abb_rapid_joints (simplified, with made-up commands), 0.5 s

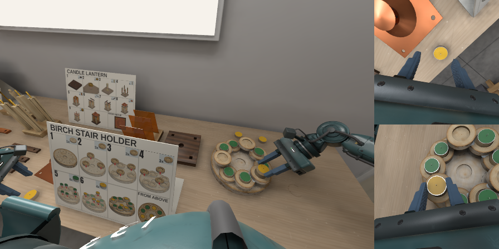R joints 68 60 -83 97 -62 68 -80, 419 -197 106, -18 61 -77, 96 27 -1, 36. L joints 106 117 -116 98 -98 79 -82, 209 615 79, 0 -1 -100, -90 -43 0, 62. Torso joints 432. Base. Head 12 42. Camera 111 17 547, 72 15 -67, 20 -98 0
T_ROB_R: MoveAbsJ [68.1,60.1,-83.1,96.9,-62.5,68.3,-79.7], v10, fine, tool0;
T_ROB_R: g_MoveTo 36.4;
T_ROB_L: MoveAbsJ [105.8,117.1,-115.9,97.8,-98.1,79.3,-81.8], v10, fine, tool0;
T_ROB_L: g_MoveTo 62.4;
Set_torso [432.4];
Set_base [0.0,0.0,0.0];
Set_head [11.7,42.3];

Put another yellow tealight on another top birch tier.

T_ROB_R: g_MoveTo 25.3;
T_ROB_L: MoveAbsJ [105.6,118.4,-120.0,97.4,-99.0,74.8,-82.5], v60, fine, tool0;
Set_base [0.0,0.1,0.0];
